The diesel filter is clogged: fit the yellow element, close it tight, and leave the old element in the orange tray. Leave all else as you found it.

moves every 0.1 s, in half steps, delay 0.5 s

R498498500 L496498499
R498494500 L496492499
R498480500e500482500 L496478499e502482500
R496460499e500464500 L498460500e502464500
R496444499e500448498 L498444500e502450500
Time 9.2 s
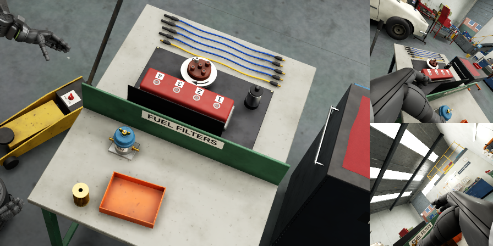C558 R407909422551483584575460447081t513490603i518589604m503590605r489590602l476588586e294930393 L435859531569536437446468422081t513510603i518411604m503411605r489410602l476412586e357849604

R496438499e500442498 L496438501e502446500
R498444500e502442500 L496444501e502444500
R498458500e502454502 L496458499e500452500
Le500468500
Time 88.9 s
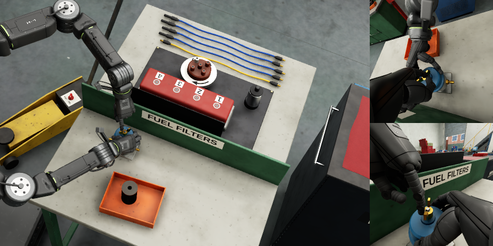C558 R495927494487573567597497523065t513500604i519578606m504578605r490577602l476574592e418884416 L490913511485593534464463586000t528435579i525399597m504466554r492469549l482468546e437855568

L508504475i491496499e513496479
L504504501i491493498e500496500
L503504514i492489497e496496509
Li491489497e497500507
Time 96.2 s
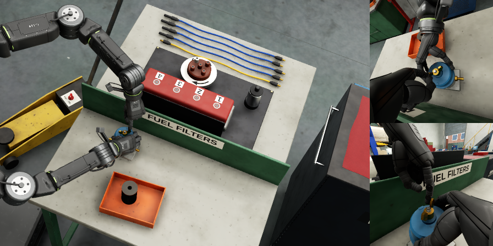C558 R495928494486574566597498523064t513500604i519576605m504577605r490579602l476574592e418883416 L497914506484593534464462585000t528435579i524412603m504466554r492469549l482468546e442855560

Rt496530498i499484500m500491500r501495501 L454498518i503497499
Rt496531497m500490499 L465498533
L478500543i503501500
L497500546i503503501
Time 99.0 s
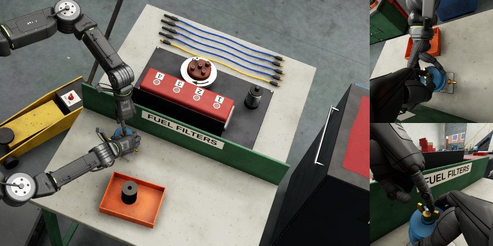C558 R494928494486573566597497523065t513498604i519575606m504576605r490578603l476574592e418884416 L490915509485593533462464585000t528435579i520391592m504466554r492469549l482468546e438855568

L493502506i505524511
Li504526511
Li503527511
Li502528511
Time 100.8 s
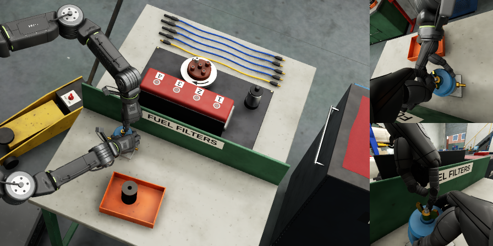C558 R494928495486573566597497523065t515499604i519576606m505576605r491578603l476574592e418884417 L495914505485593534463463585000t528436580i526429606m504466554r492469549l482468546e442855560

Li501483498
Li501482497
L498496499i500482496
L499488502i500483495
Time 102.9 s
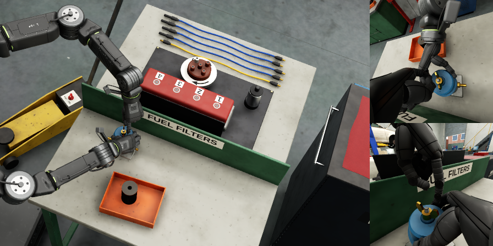C558 R494928495486573567597497523065t515499604i519576606m505577605r490578602l476574592e418884417 L496913504485593534464462585000t528435579i524408602m504466554r492469549l482468546e442855560

L466500499e487492521
Rt492529498i499488500m497492500r501496500 L467500508i502500500
L470500516i503501500
L476500523
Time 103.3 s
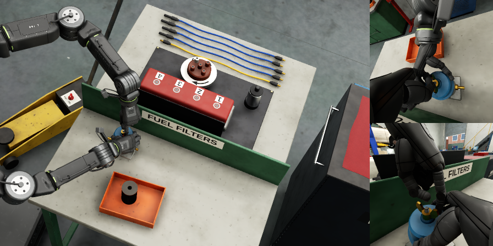C558 R494928495486573567597497523065t514499604i519576606m505577605r491578602l476574592e418884417 L492915502485593534463463585000t528435579i522408602m504466554r492469549l482468546e442855561

L483500527i503503501
Rt494530498i499487500 L492500531
L499500530
Rt494531497 L508500529i500504502
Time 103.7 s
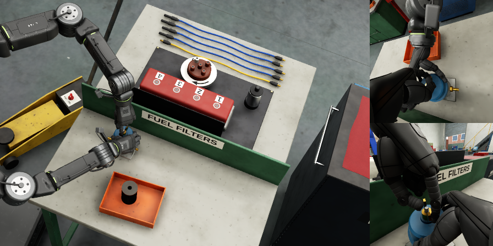C558 R494928495486573567597497523065t514499604i519576606m505577605r491578602l476574592e418884417 L487915504485593534463463585000t528435579i524405601m504466554r492469549l482468546e440854564

L512500524i498505502
Rt495532497i499486500m498491500r501495501 L516500519i498506503
L516500513
L515500510i495507503
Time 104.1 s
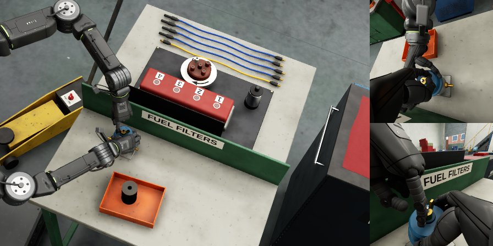C558 R494928495487573567597497523065t513499604i519576606m505577605r491578602l476574592e418884417 L486915508485593534464463585000t528435579i527404600m504466554r492469549l482468546e437854568

Rt495530498r501496500 L514500508i493508504
Li491510504
Li490509504
Rt495532496i498481499m498488499 Li489510504
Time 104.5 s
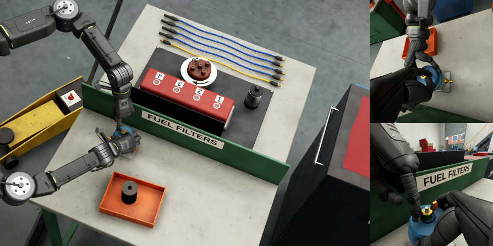C558 R494928495487573567597497523065t514500604i520577606m505577605r491578603l476574592e418884417 L488915511485593534465463586000t528435579i531402599m504466554r492469549l482468546e437855569

Rt495536495i498479499m498487499r501494501 Li489511504
Rt495538494i498477499m498486499r501493501 Li488512504
Rt495536494i498478499
Rt495535494i498479499r501494500 Li488512504
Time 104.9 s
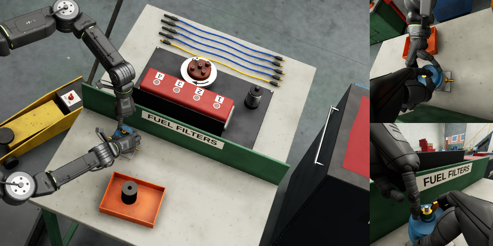C558 R494928495487573567597497523065t515501605i520578606m505578605r491579602l476574592e418884417 L489915511485593534465463586000t528435579i531404600m504466554r492469549l482468546e437855568

Rt494534495m498487499
Rt494532495i498480499 Li488512504
Rt493530497i498481500 Li490513504
Rt493528497m498487500 Li489513504
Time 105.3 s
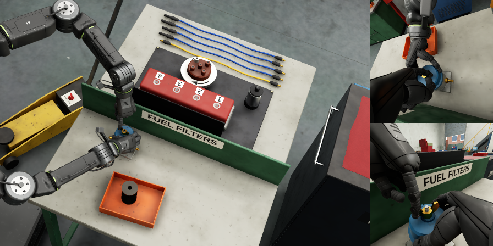C558 R495928495487573567597496523064t515501605i520578606m505579605r491579603l476574592e418884417 L489915511485593534465463586000t528435579i529406601m504466554r492469549l482468546e437855568

Rt492527497i498482500m498488500 Li489514504
Rt492526497 L504500501
L497500492i489513504
L490498483i489513504
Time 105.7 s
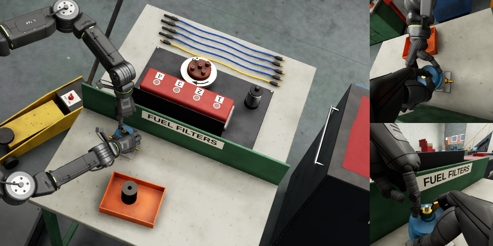C558 R495928495487573567597496523065t515502605i519579605m505579605r491580602l476574592e418884417 L489915511485593534466463586000t528435579i527406601m504466554r492469549l482468546e437855568

L488488476i489513503
L489476474
L493452480i494511502
Rt492525498i499484500m498489500 L496434488i497507501
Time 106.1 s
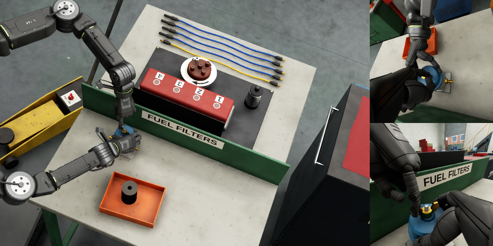C558 R495928495487573567597496523065t515502605i519579605m505579605r491580602l476574592e418884417 L488915511485593534466463586000t528435579i525408602m504466554r492469549l482468546e437855568

Rt492524498i499485500m498490500 L499442493i499503500e501476496
Rt493523498r500495501 Li504492499e501480496
Ri499486500 Li507489498
Li506489497
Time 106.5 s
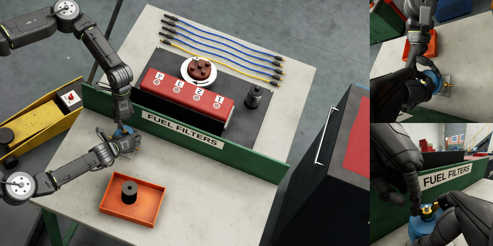C558 R495928495487573567597496523065t515501604i519578605m505578605r491579602l476574592e418884417 L487912508485593534464462586000t528435579i516418605m504466554r492469549l482468546e438854568

Rt493522499i499487500m498491500r501496500 Li506494498
Rt494521499m498492500r501497500 L499498497
R496510494t495516500i499491501m499494501r501498500 L498496499498500499500
Rt498505500i499497500m499498500r500499500 L488484508487500495500
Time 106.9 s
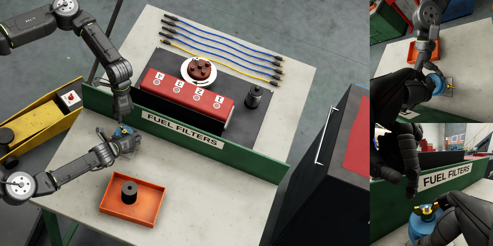C558 R495928495487573567597496523065t514500604i519578605m505578605r491579603l476574592e418884417 L486905507485593534464463585000t528435579i518414604m504466554r492469549l482468546e438850567

Rt500499500i500501500m500501500r499500500 L477472519477500488500
Rt500499500i500501500m499501500r499501500 L468462530465500484500
Rt500499500i500501500m499502500r500502500l500501500 L464456535462500483500
Rt499498500i500502500m498502500r500503500l500502500 L464454537459500484500
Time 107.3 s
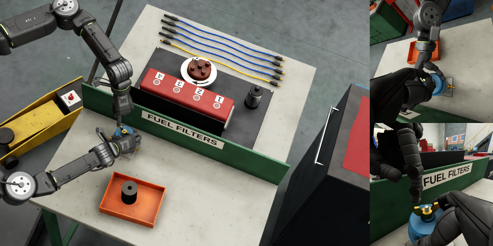C558 R495928495487573567597496523065t514500604i520578605m505578605r491579602l476574592e418884417 L487905507485593534464463585000t528435579i524408602m504466554r492469549l482468546e438850567

Rt499495500i499505500m498504501r500506500l500507498 L462454536459500484500
Rt498490498i499508499m498508501r499508500l501509496 L462456536457500483500
R496494494t498492498i498506499m498508501 L462456536458500481500
R499472482t499497499m499504500r499504500l500507497 L462456536458500481500
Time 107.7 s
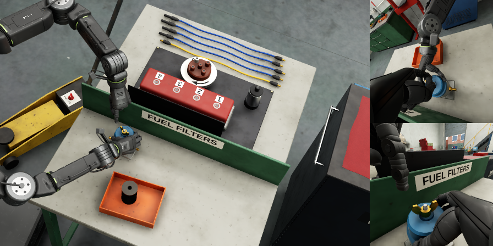C558 R495930494487574566597497523071t515497604i520580605m506582604r491581602l476575592e418885417 L483900511493598517462481590000t528435579i524408602m504466554r492469549l482468546e430851578

R501444464i499501500l499506497 L462456536459500484500
R495416442m500499500e505452429 L462456536459500484500
R484398427e497440404 L465460533461500484500
R465390415t499500501e491436389 L473472524470500488500
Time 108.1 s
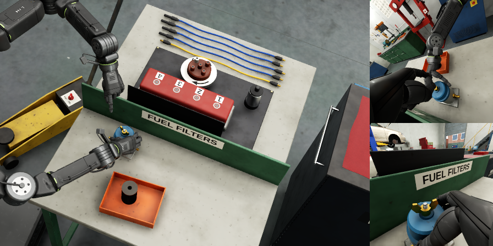C558 R495930494486574566597498523081t513488602i518588604m504591605r490589602l477583588e418885417 L478893516502600495461506592000t528435579i524408602m504466554r492469549l482468546e416854589

R449392411e477438381
R444404415e470446391 L491492505
R448418425e469456410
R462444450e476472441
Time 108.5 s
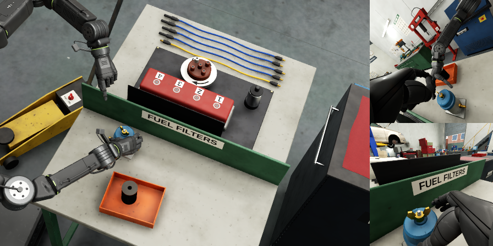C558 R495920488487574566597497523081t513489603i518589604m503590605r489590602l476588586e418879407 L473887520510596476463526589000t528435579i524408602m504466554r492469549l482468546e402855597

Re485484468
hold
hold
hold
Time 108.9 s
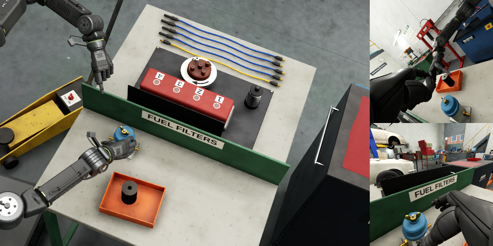C558 R487903473487574566597497522081t512489603i518589604m503590605r489590602l476588586e415869390 L471885522513594468463534586000t528435579i524408602m504466554r492469549l482468546e398855598

R497498497
hold
hold
hold
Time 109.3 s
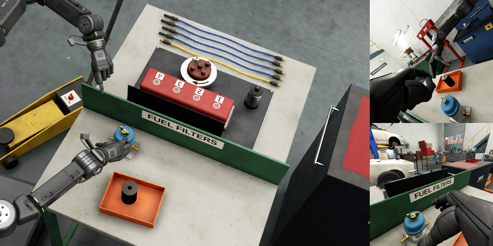C558 R485901471486574566597497523081t512489603i518589604m503590605r489590602l476588586e413867386 L471885522513594468463534586000t528435579i524408602m504466554r492469549l482468546e398855598

L496498499
hold
hold
Lt500501502
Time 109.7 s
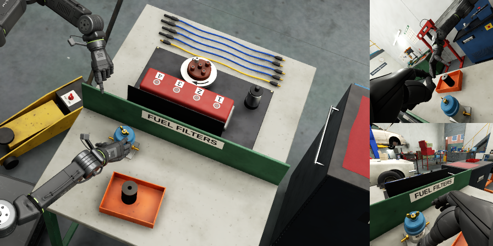C558 R485901471486574566597498523081t512489603i518589604m503590605r489590602l476588586e413867386 L471885522513594468463534587000t528435579i524408602m504466554r492469549l482468546e398855598

Lt499512513i498500501m500501510r500502504l500501501
Lt494537525i496501501m500491534r500501524l501504511
Lt489560523i494503501m499465547r498477548l500494534
Lt488561511i496503501m499446538r497446547l495465543
Lt490542500m499454517r498446527l495444528
Lt494521496m500475502r500466505l496451505
Lm500491499r500485498
Lm500496500r500492498l500491496
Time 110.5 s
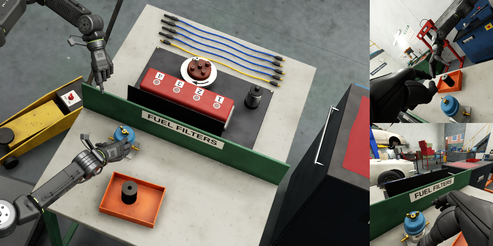C558 R485901471486574566597498523081t512489603i518589604m503590605r489590602l476588586e413867386 L471885522513594468463534587008t525457599i521409603m504465578r492472565l482472553e398855598

Lr500495499l499495497
hold
hold
hold
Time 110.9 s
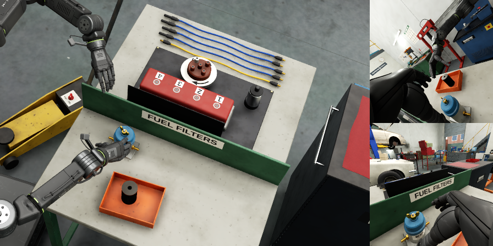C558 R485901471486574566597498523081t512489603i518589604m503590605r489590602l476588586e413867386 L471885522513594468463534587081t513508604i518411604m503413605r490416603l477418589e398855598

hold
hold
hold
hold
